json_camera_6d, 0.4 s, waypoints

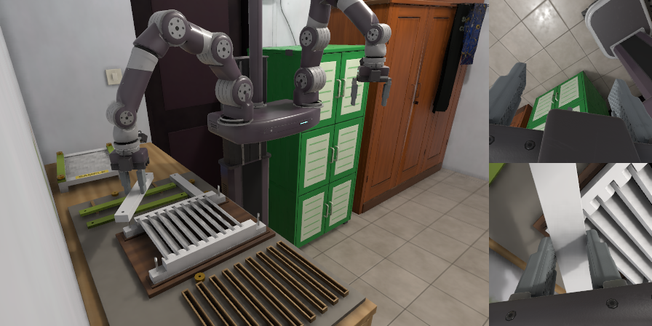R -326 77 904, 2 92 40, 100 -3 1, 35. L 445 -219 1086, 2 92 39, -99 -5 16, 94. Base. Camera 592, -2 -92 -39
{"right": {"position": [-0.326, 0.077, 0.904], "rotation": [-0.025, -0.398, 0.917, 0.999, -0.032, 0.013], "gripper": 0.035}, "left": {"position": [0.445, -0.219, 1.086], "rotation": [-0.165, 0.392, -0.905, -0.986, -0.045, 0.160], "gripper": 0.094}, "base": [0.000, 0.000, 0.000]}

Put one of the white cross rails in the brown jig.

{"right": {"position": [-0.297, 0.120, 0.825], "rotation": [-0.451, -0.342, 0.825, 0.892, -0.196, 0.406], "gripper": 0.000}, "left": {"position": [0.445, -0.218, 1.086], "rotation": [-0.165, 0.393, -0.905, -0.986, -0.048, 0.159], "gripper": 0.094}, "base": [0.000, 0.000, -0.001]}
